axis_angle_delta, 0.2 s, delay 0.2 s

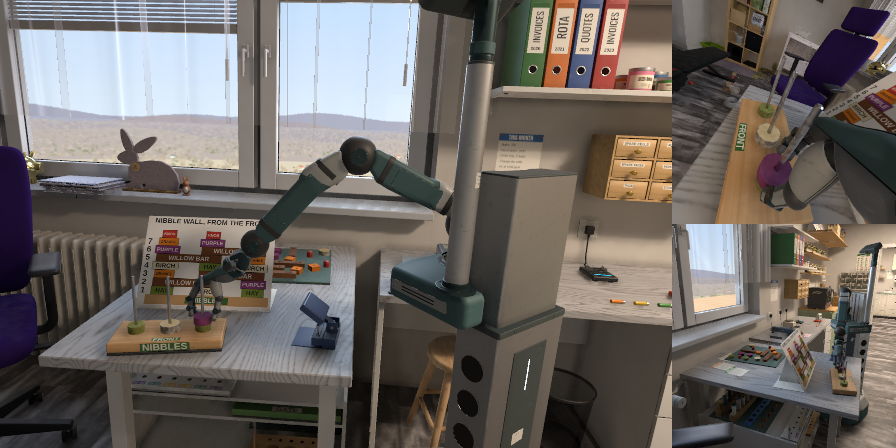R 425 591 827, -17 26 -95, 83 55 0, 49, tips 15 14 125, 25 78 126, 6 78 125. Base. Camera -644 910 1341, 80 -55 -23, -56 -83 4

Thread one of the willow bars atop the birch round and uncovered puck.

position: 0.3 -0.6 4.9; rotation: 0.08 -0.12 -0.99 0.5; gripper: 5.7; thumb: 0.0 -0.3 0.0; index: -0.1 0.5 0.0; middle: 0.0 0.5 0.0
base: 0.0 0.0 0.0
